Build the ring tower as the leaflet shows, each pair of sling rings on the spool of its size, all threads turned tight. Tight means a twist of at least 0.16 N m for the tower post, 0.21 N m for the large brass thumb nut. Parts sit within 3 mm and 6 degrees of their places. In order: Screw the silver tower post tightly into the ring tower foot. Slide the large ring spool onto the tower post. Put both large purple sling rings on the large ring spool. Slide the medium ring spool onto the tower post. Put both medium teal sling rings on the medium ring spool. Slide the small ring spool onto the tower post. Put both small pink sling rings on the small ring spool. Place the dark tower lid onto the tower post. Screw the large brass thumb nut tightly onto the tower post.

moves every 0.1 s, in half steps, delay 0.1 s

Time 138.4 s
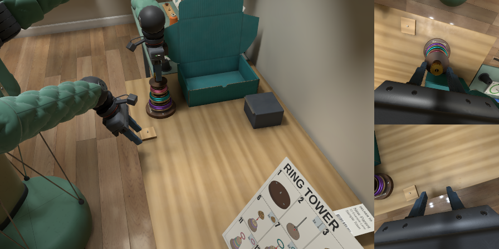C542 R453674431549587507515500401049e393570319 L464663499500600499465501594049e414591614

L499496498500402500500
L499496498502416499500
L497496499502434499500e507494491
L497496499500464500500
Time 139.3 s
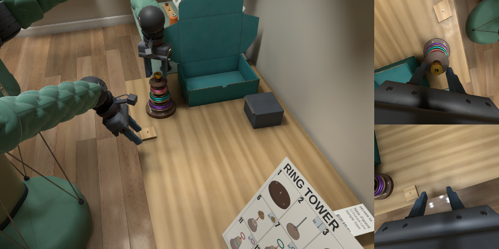C542 R453674431549587507515500401049e393570319 L464663499500600499406500534049e413589614

hold
hold
hold
L497496499500504500500
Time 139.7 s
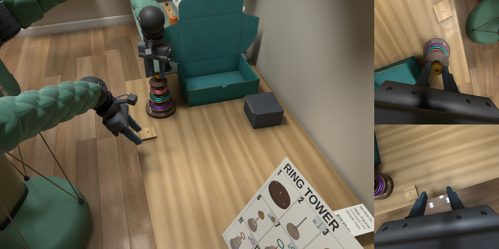C542 R453674431549587507515500401049e393570319 L464663499500600499406500534029e413589614

L497496499500528500500
L497496499500556500500
L497496499500582500500e508506493
L497496499500600500500
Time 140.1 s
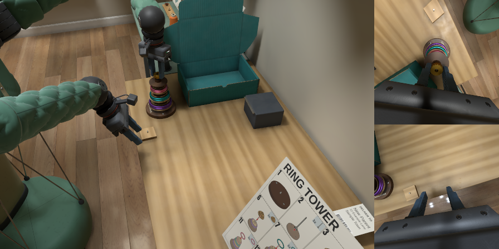C542 R454674431549587507515500401049e393570319 L464663499500600499419500559029e413590614

L497496497500608500500
L497496499500608500500e509510495
L497496499500608500500
L497496497500608500500e509508495
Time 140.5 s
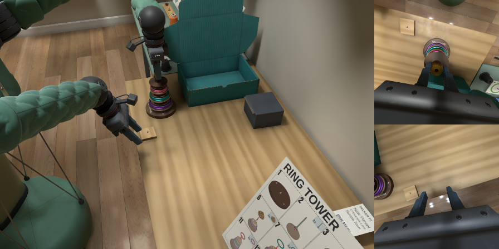C542 R454674431549587507515500401049e392570319 L464663499499600499487501599029e414591614

L497496497500608500500
L497496499500610500500e510512492
L497496499500610500500
L497496497500608500500e510510492
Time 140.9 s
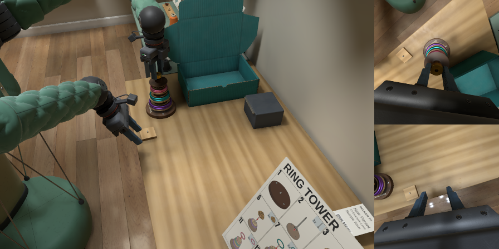C542 R454674431549587507515500401049e393570319 L464663499499600500564501577029e414593614

L497496497500608500500
L497496497500608500500e508506493
L497496499498610501500
L497496499500610500500e508508493
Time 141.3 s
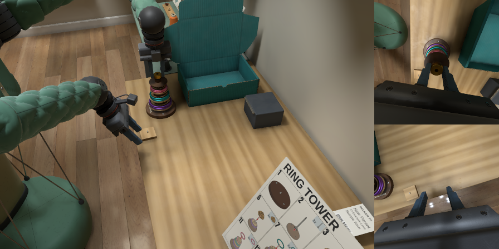C542 R453674431549587507515500401049e393570319 L464663499499600501600500506029e415595614

L497496497500608500500
L497496497500610500500e508506493
L497496497500610500500
L497496497500608500500
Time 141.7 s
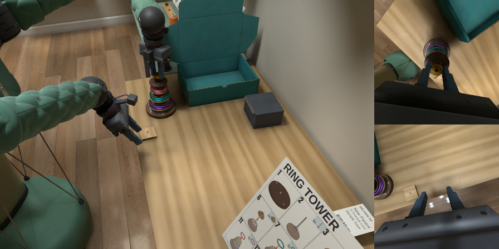C542 R453674431549587507515500401049e393570319 L464663499500600501573500431029e415596614

L497496499500608500500e507510495
L497496499500608500500
L497496497500610500500
L497496497500610500500e508510493
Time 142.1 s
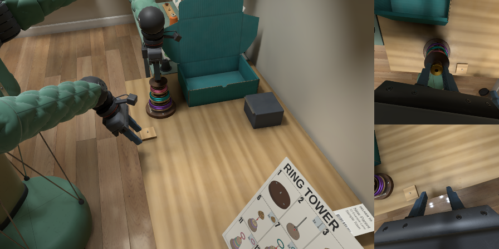C542 R453674431549587507515500401049e393570319 L464663499501600501499501400029e415597615

L497496499500608500500
L497496499500606500500e506506494
L497496499500590500500
L497496499500566500500
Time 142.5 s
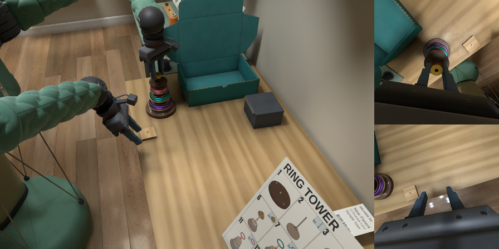C542 R453674431549587507515500401049e393570319 L464663499501600500429501430029e415599615

L497496499500536500500
L497496499500512500500
hold
hold
